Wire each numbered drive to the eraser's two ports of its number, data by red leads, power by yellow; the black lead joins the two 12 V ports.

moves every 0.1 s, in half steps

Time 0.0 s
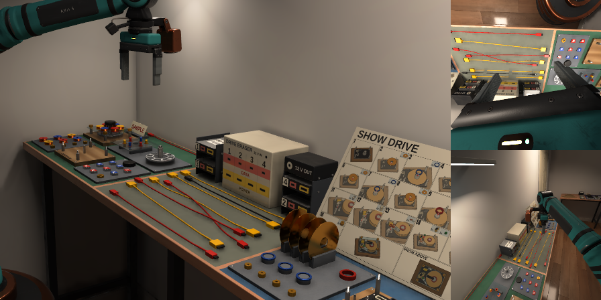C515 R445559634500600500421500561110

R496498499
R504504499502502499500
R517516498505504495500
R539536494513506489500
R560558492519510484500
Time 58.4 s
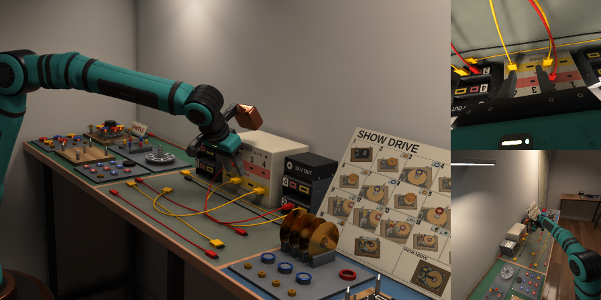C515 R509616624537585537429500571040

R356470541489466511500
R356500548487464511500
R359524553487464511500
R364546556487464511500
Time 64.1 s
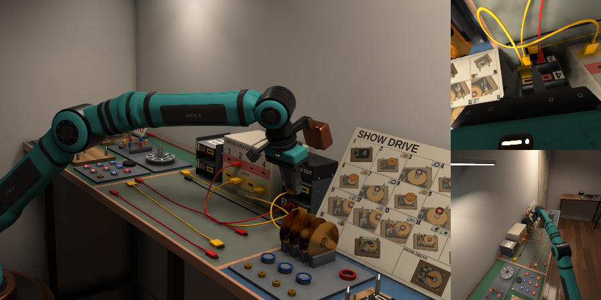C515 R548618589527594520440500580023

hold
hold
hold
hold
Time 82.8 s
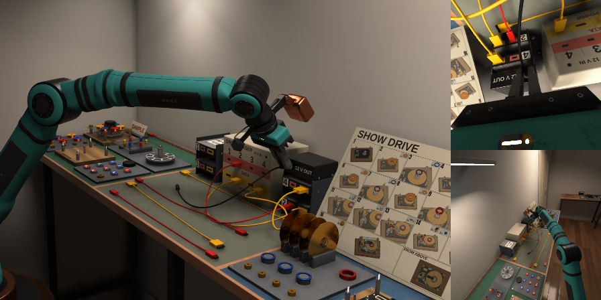C515 R544606606545582534440500580010

hold
hold
R503500503
R497500497
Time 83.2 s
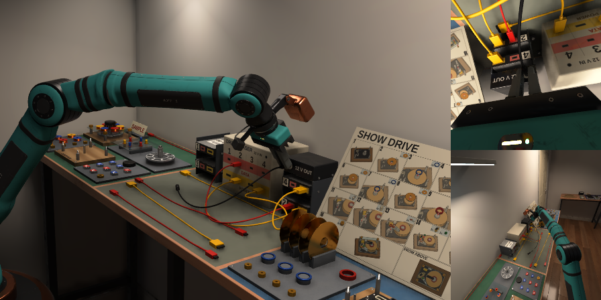C515 R544606606545583534440500580010

R495500496
R496500499502500499511
hold
hold
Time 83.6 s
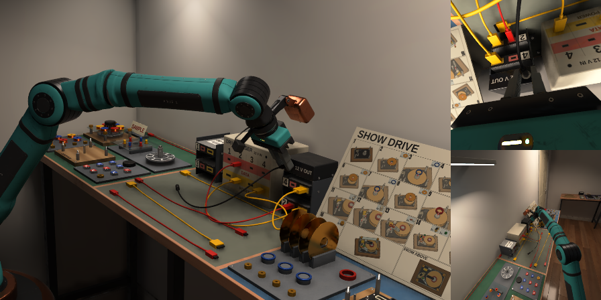C515 R544607607546582535440500580021

R496494499
hold
hold
hold
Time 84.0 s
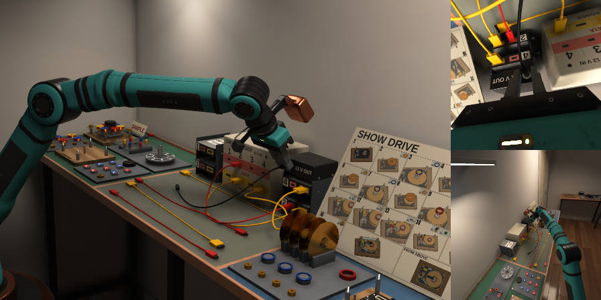C515 R544607606546582535440500580021

R487482494500498500500
R472468490500494500507
R438458498500484500500
R409460512500472500500
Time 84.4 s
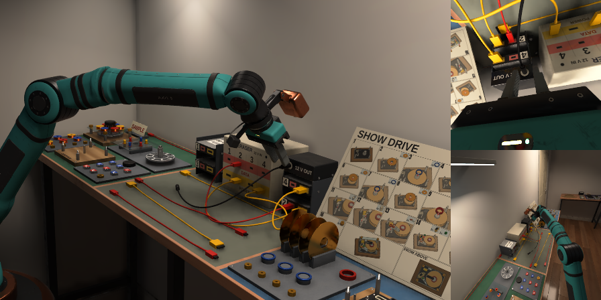C515 R539603606544582537436500577028

R387480533500462500500
R379500550500454500500
R378520560500452500500
R380528567500450500500
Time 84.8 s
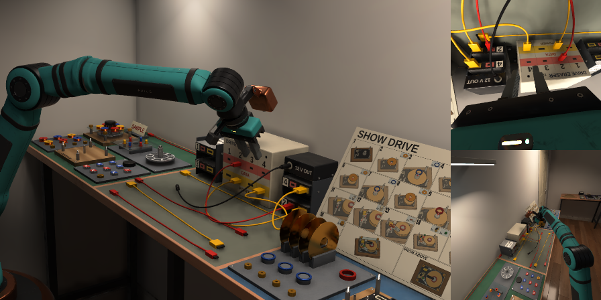C515 R520603614534582546419500559028

R381532571500450500500
R382534573499450502500
R384536576499450502500
R388540577499450502500
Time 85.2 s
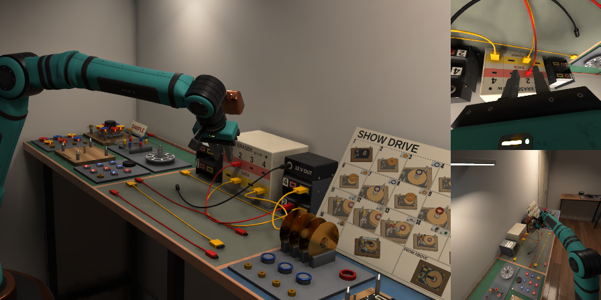C515 R501609626520582554406501534028

R391544580499450502500
R395550579499450502500
R402558579499450502500
R406566578501450502500
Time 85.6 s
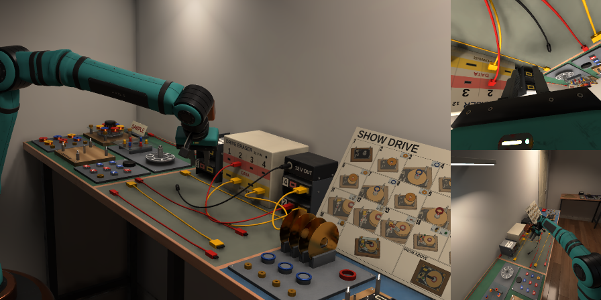C515 R485617639505582557400501507028

R411568575501452502500
R417568568499456502500
R431556556500466500500
R448540540500476500500
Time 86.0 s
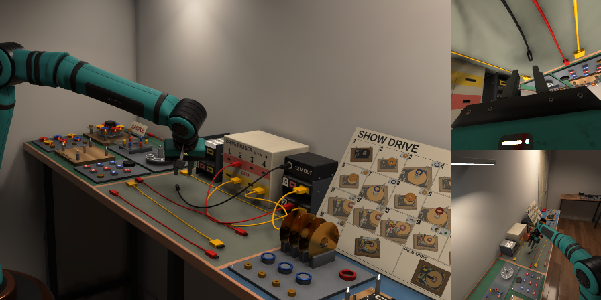C515 R472628650491582556401501483028

R467522522
hold
hold
hold
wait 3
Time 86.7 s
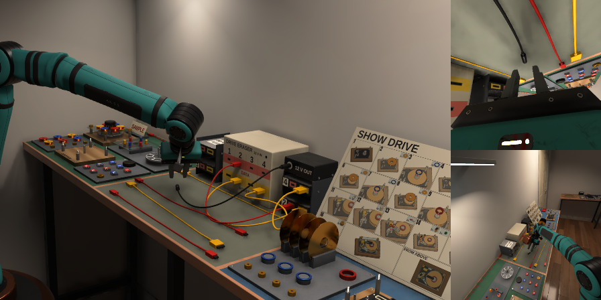C515 R470630652489582556402500480028

R496508505500504500500
R497520512500508500500
R496536515500510500500
R495544517500512500500
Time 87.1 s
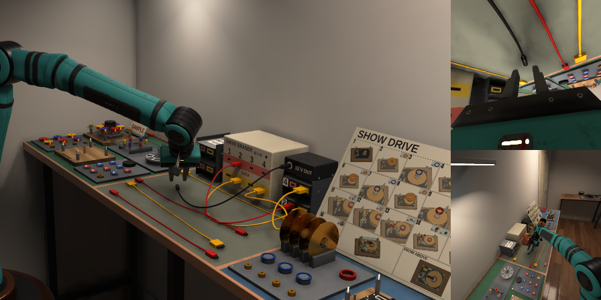C515 R469634654491582557401500484028

R497544512
R498534508
R497520503
R498508501
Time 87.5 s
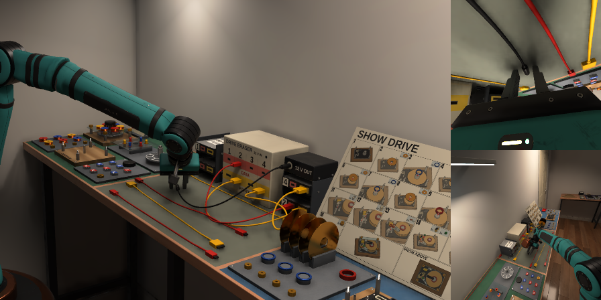C515 R469640655492582557401500487028

hold
R498498499500500500472
hold
hold
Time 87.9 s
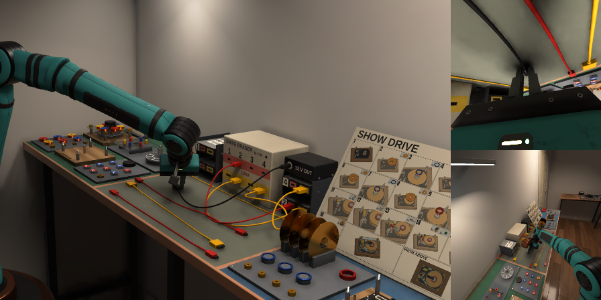C515 R469641656492582557401500487010

hold
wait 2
R499480498501506498500
R504460495501512498500
R519434482500524500500
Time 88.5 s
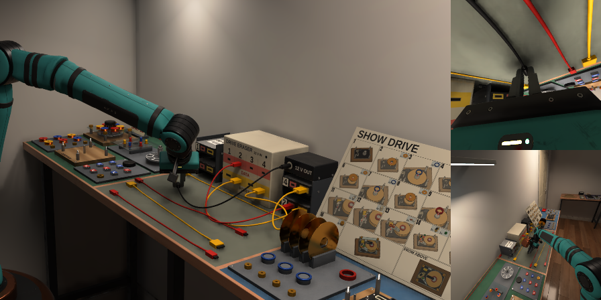C515 R470637655495582557400500490010

R536418468500532500500
R555412451500540500500
R566416441501546498500
R574420435501548498500
